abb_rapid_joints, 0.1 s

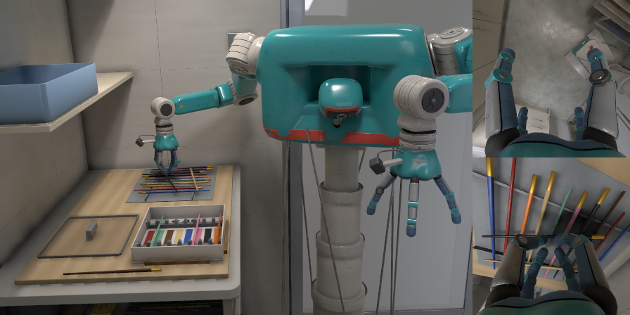R joints -59 24 49 115 -121 86 -37, -52 -600 851, 1 0 -100, -100 10 -1, 19, tips 0 -16 123, 16 0 123, 0 16 124, -16 0 123. L joints 74 47 -67 89 -95 90 -34, 503 204 1011, 0 0 -100, 0 -100 0, 126, tips 0 73 123, 73 0 123, 0 -73 123, -73 0 123. Torso joints 520. Base. Camera 1394 208 1387, -89 -34 -29, -35 94 -4
T_ROB_R: MoveAbsJ [-58.6,24.0,48.8,114.7,-121.3,85.9,-37.1], vmax, fine, tool0;
T_ROB_R: g_MoveTo 19.2;
T_ROB_R: Set_thumb [0.0,-16.3,122.9];
T_ROB_R: Set_index [16.4,0.0,123.0];
T_ROB_R: Set_middle [0.0,16.3,123.5];
T_ROB_R: Set_ring [-16.5,0.0,123.1];
T_ROB_L: MoveAbsJ [74.1,47.4,-66.7,89.2,-94.7,90.2,-34.3], vmax, fine, tool0;
T_ROB_L: g_MoveTo 126.1;
T_ROB_L: Set_thumb [0.0,72.7,123.1];
T_ROB_L: Set_index [72.8,0.0,123.1];
T_ROB_L: Set_middle [0.0,-72.8,123.1];
T_ROB_L: Set_ring [-72.8,0.0,123.1];
Set_torso [520.1];
Set_base [0.0,0.0,0.0];

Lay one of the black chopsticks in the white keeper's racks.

T_ROB_R: MoveAbsJ [-58.2,23.4,49.0,114.1,-121.8,86.0,-38.5], vmax, fine, tool0;
T_ROB_R: Set_index [16.3,0.0,123.0];
T_ROB_R: Set_middle [0.0,16.4,123.5];
T_ROB_R: Set_ring [-16.3,0.0,123.1];
